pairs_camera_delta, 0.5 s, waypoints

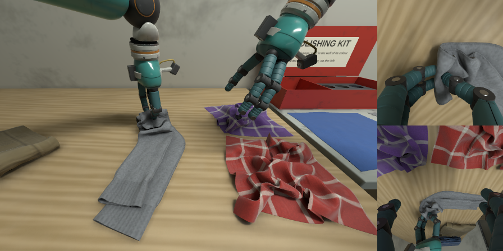R 110 -67 298, -48 74 47, 0 54 -84, 125, tips 0 -72 146, 12 71 146, -12 71 147. L -103 -35 388, -7 78 62, 51 56 -65, 3, tips 0 9 144, 12 -11 146, -12 -10 146. Base. Head 0 33. Camera 1055, 0 -84 -54

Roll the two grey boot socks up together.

R: grip=-1 thumb thumb_x=+0 thumb_y=+0 thumb_z=-1 index index_x=+0 index_y=+1 index_z=+0 middle middle_x=+0 middle_y=+0 middle_z=+0 | L: position x=+1 y=-13 z=-10 rotation rx=+12.0 ry=-3.9 rz=+6.2 grip=-3 thumb thumb_x=+0 thumb_y=-9 thumb_z=-4 index index_x=+0 index_y=+7 index_z=-2 middle middle_x=+0 middle_y=+7 middle_z=-3
